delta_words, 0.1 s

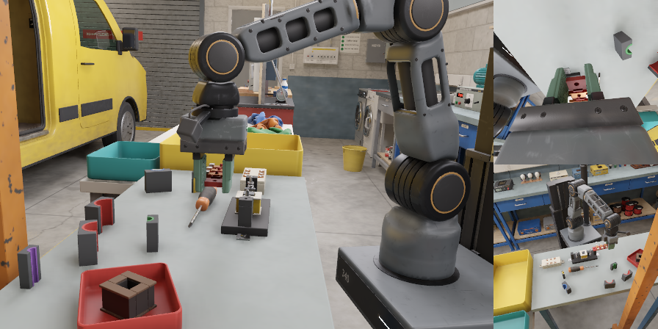R -44 180 655, 1 100 -1, -100 1 8, 30. Base. Camera 298, 1 22 97, 100 -4 0

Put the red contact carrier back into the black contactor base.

R right 23 up 1 away 49 tipaway 1 close 30
